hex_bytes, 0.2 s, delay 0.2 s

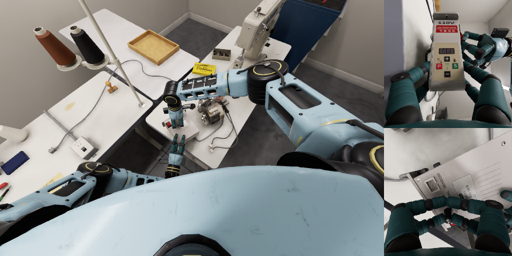R -77 619 336, -3 100 2, 18 2 -98, 0, tips 19 -8 104, 19 4 103, -19 12 108, -19 -11 108. L -60 647 243, 18 -6 98, 3 -100 -6, 49, tips 19 30 131, 19 -35 131, -19 -35 131, -19 30 131. Base. Head -12 65. Camera 715, 0 90 43, 100 0 0

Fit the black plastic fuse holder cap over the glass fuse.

7F68338008137F3ABAF718007B383580087384280087385A80078D85A7FA7FB8018018007EDB31800800800800800800800800800800800800800800800800800
